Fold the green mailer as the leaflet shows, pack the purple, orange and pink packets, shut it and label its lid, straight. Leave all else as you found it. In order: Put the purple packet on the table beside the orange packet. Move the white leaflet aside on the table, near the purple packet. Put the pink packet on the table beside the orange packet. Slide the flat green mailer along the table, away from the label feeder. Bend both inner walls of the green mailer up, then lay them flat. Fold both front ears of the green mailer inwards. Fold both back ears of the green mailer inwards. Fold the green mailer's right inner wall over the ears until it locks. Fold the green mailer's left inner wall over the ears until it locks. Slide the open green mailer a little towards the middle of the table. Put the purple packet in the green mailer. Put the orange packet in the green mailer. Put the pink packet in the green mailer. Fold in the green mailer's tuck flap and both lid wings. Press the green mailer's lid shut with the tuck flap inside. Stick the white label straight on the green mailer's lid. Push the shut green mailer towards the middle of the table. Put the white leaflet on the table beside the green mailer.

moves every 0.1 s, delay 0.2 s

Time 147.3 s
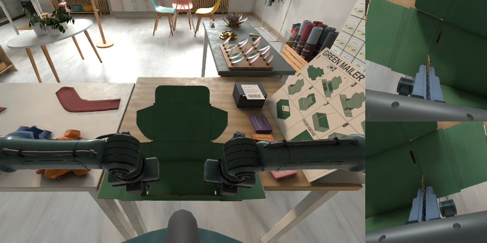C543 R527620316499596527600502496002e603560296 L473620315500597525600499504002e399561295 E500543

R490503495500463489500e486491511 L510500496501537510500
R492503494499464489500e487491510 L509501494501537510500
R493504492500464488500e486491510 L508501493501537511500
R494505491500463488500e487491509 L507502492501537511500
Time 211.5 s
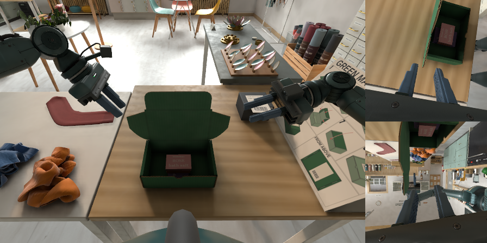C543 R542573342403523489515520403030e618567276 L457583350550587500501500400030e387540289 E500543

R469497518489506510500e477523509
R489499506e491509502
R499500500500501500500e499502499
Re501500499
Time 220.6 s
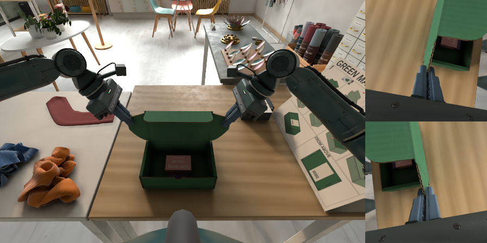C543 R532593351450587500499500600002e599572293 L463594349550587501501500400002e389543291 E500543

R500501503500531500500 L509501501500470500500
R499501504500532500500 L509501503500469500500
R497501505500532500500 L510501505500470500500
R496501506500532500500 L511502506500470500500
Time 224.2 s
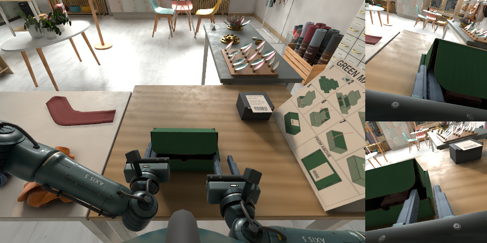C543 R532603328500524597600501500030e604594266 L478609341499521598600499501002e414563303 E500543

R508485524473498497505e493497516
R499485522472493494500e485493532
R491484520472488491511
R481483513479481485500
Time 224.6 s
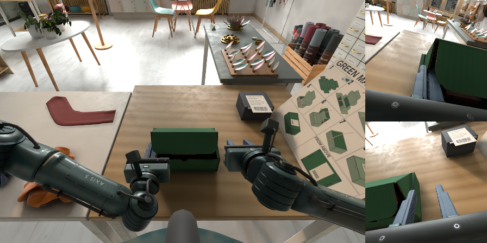C543 R540596337499555583600498502035e610587268 L478609341499521598600499501002e414563303 E500543

R472483506486473481512
R469486502489469480500
R469489501491468480506
R470495500492467479500
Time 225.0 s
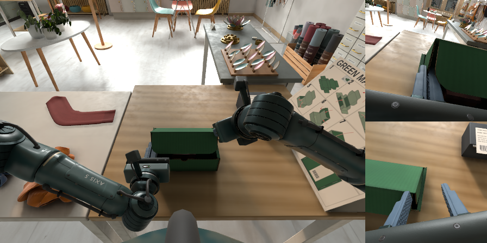C543 R530588342493578563591479537056e601578287 L478609341499521598600499501002e414563303 E500543

R470501500492467479500
R470506501491468480500
R471511501491468480500
R472513501492468480500
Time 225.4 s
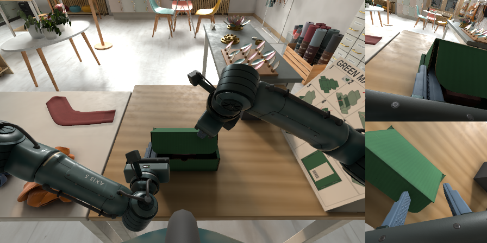C543 R517586342492588547552463577061e590569300 L478609341499521598600499501002e414563303 E500543

R474512500493470481500e471480516
R484507500496481489500e483484510
hold
hold
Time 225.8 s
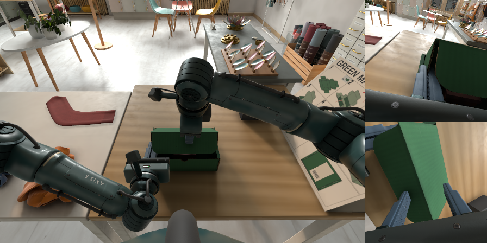C543 R505591342500594534502466594061e577562308 L478609341499521598600499501002e414563303 E500543

hold
R501502501500500500500 L500501500500500499513
R501504502 L500500498
R501503501 L501496485e496510494
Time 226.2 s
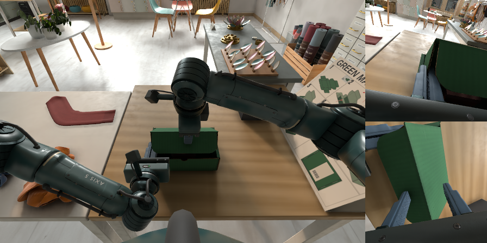C543 R505591342500594534499466594061e576560309 L478609341499521598600499501002e414563303 E500543

L501492472e493520488
L501490467e493525485
R500502500 L497489468500500500515e490525481
R500509502 L474488480e465514469
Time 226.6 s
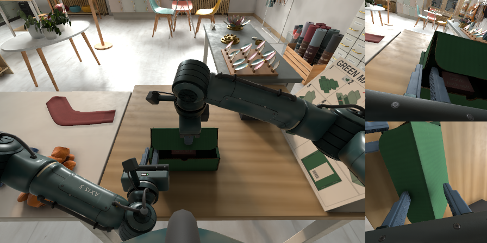C543 R505593343500594534499466594061e576560308 L478606333499521598600498501015e412567301 E500543

R500517502500500500503 L453487496498499500500e443494461
R500520502 L462491512486500501500e453477473
R500520502500500500494 L483498521474500500500e472475488
R501521502 L494500523469500500500e485484494
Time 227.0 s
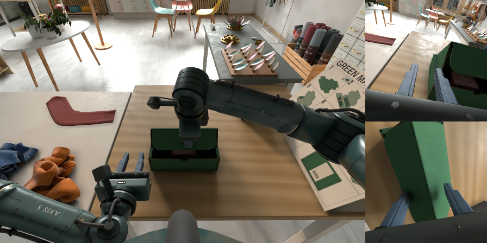C543 R505597343500594534499466594064e577562308 L465601327498526597600499503030e397572288 E500543

R501520501500500500494 L495500522468500499500e493491497
R500518498495500500500 L495500521468501499500e499487505
R500515496489500499507 L496499520468501499500
R500512493483500499500 L496498520467500499500
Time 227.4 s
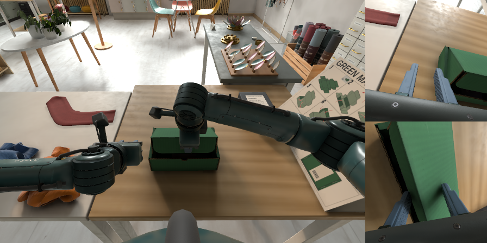C542 R505605344499594534499466594056e577566307 L462601337498566575600500502030e389564285 E500543

R501511492479500500510 L496497518467500499500
R501512491481500500500 L498497511478501499500
R500514492486500500500
R500513494492500500500 L500500499499500500500
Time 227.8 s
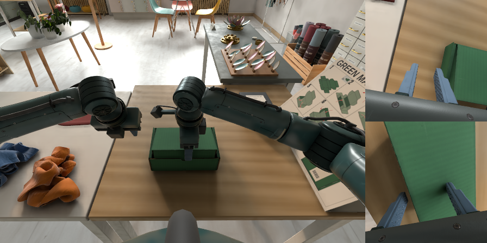C543 R505610341500600509499491600071e574567306 L460600346500593538600500501030e393557292 E500543

R500511497
R500508498
R500506498
R500491498
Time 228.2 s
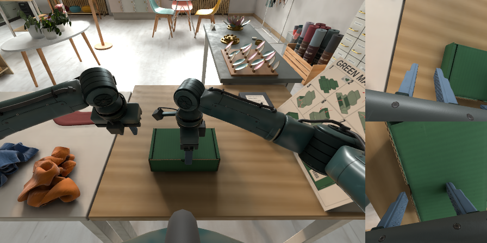C542 R505613340500600501499499600071e572569306 L460600346500594535600500501030e394556293 E500543

R502472499499500499488e501484506
R521469512510500500500e524479502
R547482525524500501477e553486489
R563492532531500501500
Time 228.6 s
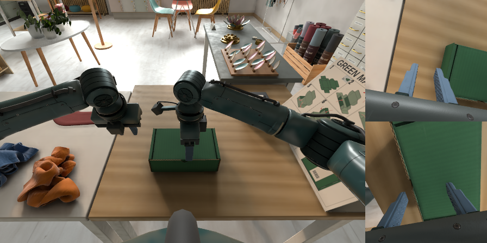C543 R507606340500600504499496600066e573566307 L460600346500594534600500501030e394556293 E500543

R565493533533500500485
R563493532534500500500
R563493531535500500497
R561496527536500500500
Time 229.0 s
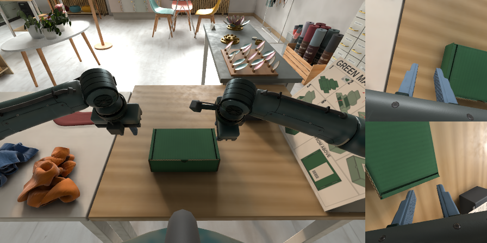C543 R533602354500587549499451587037e598562298 L460600346500594535600500501030e394556293 E500543

R556499523536501501500
R550501519534500501500
R543502516531500500500
R538503515528500500500
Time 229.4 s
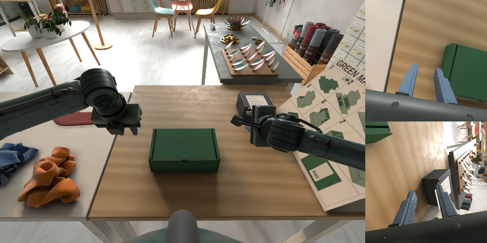C543 R559601365500550586501414550036e619564277 L460600346500594535600500501030e394556293 E500543

R532513520523500500500e497518488
R525530530519500499500e484528503
R514530526512500499500
R505515511
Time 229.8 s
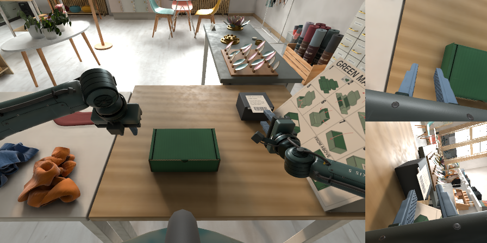C543 R575605373500514599500401514036e623570266 L460600346500594535600500501030e394556293 E500543

hold
hold
hold
hold
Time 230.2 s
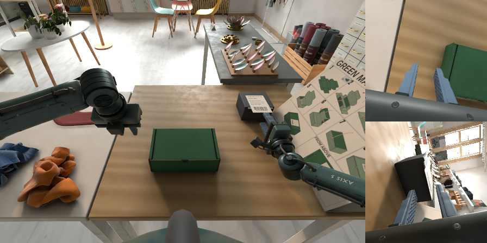C543 R578612378500507600500400507036e618577267 L460600346500594535600500501030e394556293 E500543

hold
R499499501
R500499501
R500499500
hold
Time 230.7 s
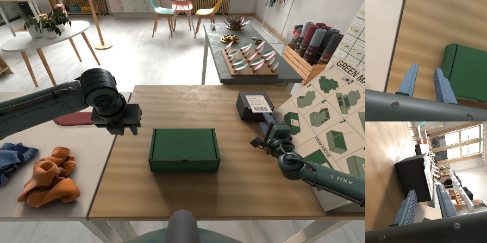C543 R578611378500507600500400507036e618577268 L460600346500594535600500501030e394556293 E500543

hold
R500501511500500500494
R500501522500500500488
R500501526
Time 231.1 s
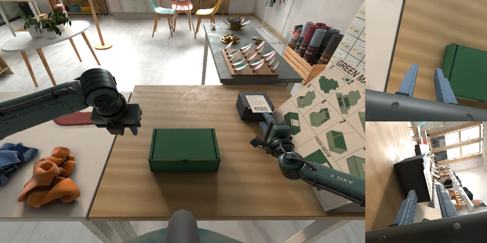C543 R578611378500507600500400507036e618577268 L460600346500594535600500501030e394556293 E500543

R500501524
R500501514
R500500504
hold
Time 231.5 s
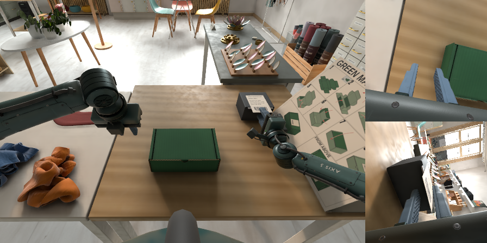C543 R578612388500507600500400507024e613579273 L460600346500594535600500501030e394556293 E500543

R500500500500500500476
R500500500
hold
hold
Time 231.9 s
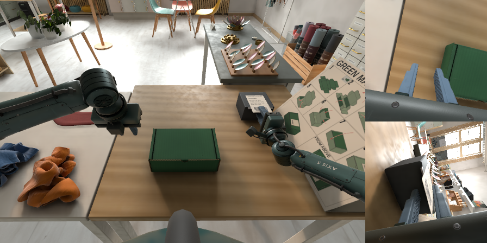C543 R578612389500507600500400507022e612579274 L460600346500594535600500501030e394556293 E500543

hold
hold
hold
hold
